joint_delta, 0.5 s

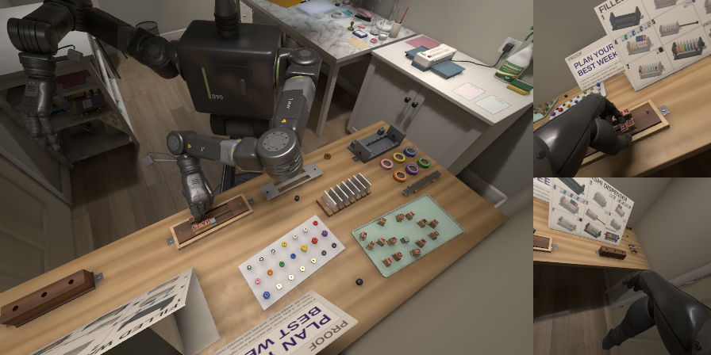R joints 57 114 -33 131 98 -64 29, 318 -400 241, 0 0 -100, 100 0 0, 96, tips 15 -12 123, 21 106 124, 4 106 125, -13 107 122, -28 104 102. L joints 90 -1 -106 105 47 -111 150, 423 -48 40, 29 -6 -96, -75 -63 -19, 10, tips 15 -30 124, 15 -65 125, 7 -44 63, -10 -43 56, -22 -42 52. Torso joints 277. Base. Camera 721 218 694, -58 -9 -81, -15 99 0

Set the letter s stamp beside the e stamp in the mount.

Rt500500500i500500500r500500500 L543514529530541484493499t500500500i500500500m500501507r500502507l500502507 B500500500
